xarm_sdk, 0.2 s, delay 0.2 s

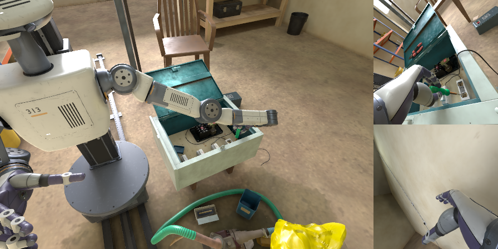R 498 53 903, 46 89 1, 80 -43 41, 96, tips 15 -12 123, 21 106 124, 4 106 125, -13 107 122, -28 104 102. L 144 750 394, -8 -19 -98, 96 24 -12, 9, tips 15 -33 124, 23 -54 124, 7 -60 126, -10 -43 56, -22 -41 51. Base. Camera 702 199 1200, -65 27 -71, 41 91 -2
right.set_servo_cartesian([498.1, 53.2, 903.0, 88.1, -65.7, 154.0])
right.set_gripper_position(850)
right.move_thumb(15.0, -12.0, 123.1)
right.move_index(21.1, 105.6, 124.2)
right.move_middle(4.0, 106.3, 125.3)
right.move_ring(-12.5, 106.7, 121.6)
right.move_little(-28.1, 104.4, 102.2)
left.set_servo_cartesian([143.7, 750.5, 394.0, -172.8, 9.3, 105.4])
left.set_gripper_position(80)
left.move_thumb(14.9, -33.1, 124.2)
left.move_index(23.2, -54.3, 124.0)
left.move_middle(6.6, -60.0, 125.7)
left.move_ring(-10.0, -42.7, 55.7)
left.move_little(-22.2, -41.5, 50.8)
base.move(0.0, 0.0, 0.0)

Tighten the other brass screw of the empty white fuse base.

right.set_servo_cartesian([498.2, 53.2, 902.9, 88.2, -65.7, 154.0])
left.set_servo_cartesian([141.9, 748.3, 392.8, -172.8, 10.1, 84.1])
left.set_gripper_position(0)
left.move_thumb(15.2, -43.0, 121.2)
left.move_index(22.8, -52.3, 123.3)
left.move_middle(5.8, -52.7, 123.0)
left.move_ring(-10.2, -43.0, 56.3)
left.move_little(-21.8, -41.5, 50.9)
